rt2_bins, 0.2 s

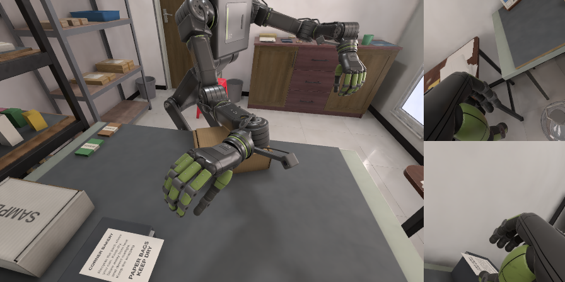R 465 -707 144, -7 -78 -62, -6 -62 78, 45, tips 15 17 124, 21 77 125, 4 78 125, -12 78 121, -28 80 109. L 574 31 140, 5 -6 -100, -62 78 -8, 24, tips 15 -28 124, 21 -67 125, 4 -67 125, -12 -67 122, -27 -69 109. Base. Camera 613 -833 437, -49 63 -61, 79 61 -1

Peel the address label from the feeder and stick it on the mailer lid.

0 126 120 125 128 128 128 134 128 128 128 128 128 128 128 128 128 128 128 128 128 128 128 128 128 128 128 128 128 190 128 128 128 128 128 128 128 128 128 128 128 128 128 128 128 128 128 128
